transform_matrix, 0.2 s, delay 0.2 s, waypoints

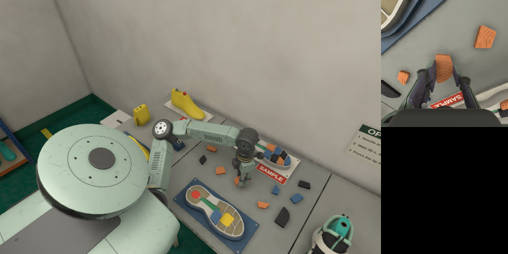R 616 -140 55, 4 -2 -100, 54 84 0, 36. Base. Camera 56 -383 916, 52 50 -69, 67 -74 -3
matrix: -0.838 0.544 0.035 0.616 0.544 0.839 -0.020 -0.140 -0.040 0.002 -0.999 0.055; gripper: 0.036
base: 0.000 0.000 0.000

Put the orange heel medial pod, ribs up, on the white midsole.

matrix: -0.858 -0.449 0.251 0.491 -0.479 0.875 -0.073 -0.077 -0.187 -0.183 -0.965 0.095; gripper: 0.027
